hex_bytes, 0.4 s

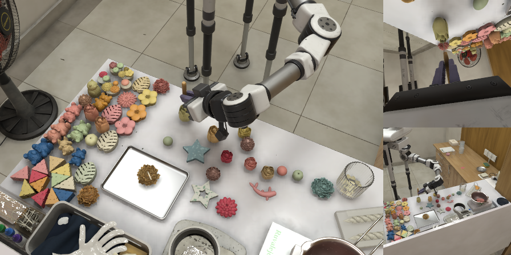R -26 808 609, -54 58 61, -75 0 -66, 10. Camera 1681, -2 85 53, 100 2 0

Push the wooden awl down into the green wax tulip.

82D801822800800800FFF
